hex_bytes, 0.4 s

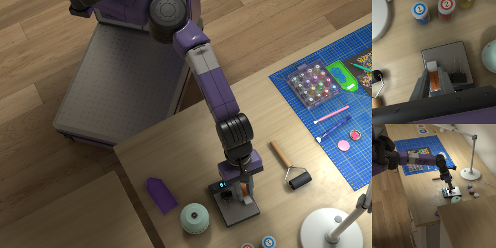R 89 1294 400, 13 94 -31, -93 0 -38, 21. Camera 1330, -5 90 43, 100 6 0

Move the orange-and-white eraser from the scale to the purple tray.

83880677E7FC7F7800E67
